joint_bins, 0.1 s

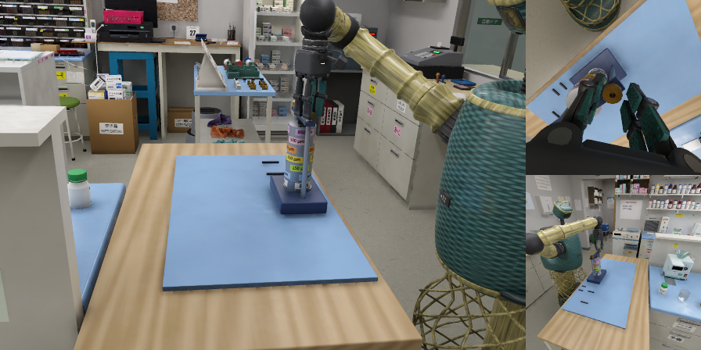R joints 127 43 86 118 -57 -96 -57, 547 -102 304, 1 0 -100, 74 67 1, 36. Torso joints 528. Base. Camera 707 1055 581, -4 -93 -37, -100 3 4

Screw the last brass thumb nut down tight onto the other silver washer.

122 128 135 127 126 123 89 82 128 128 128 128
